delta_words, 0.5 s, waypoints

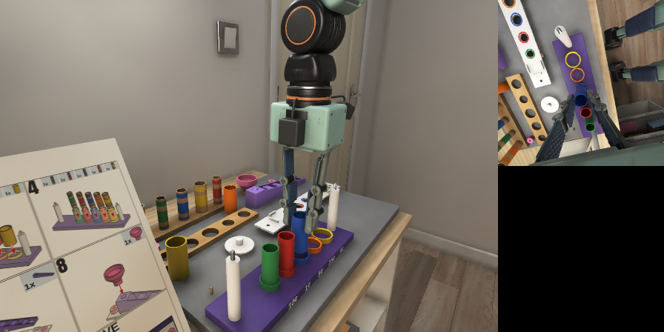R 84 225 414, -1 100 0, 75 1 -66, 28. Base. Camera 345, 0 32 95, 100 1 0

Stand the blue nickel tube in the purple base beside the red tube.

R right 1 down 8 near 2 tipaway 0 close 2 B499500500
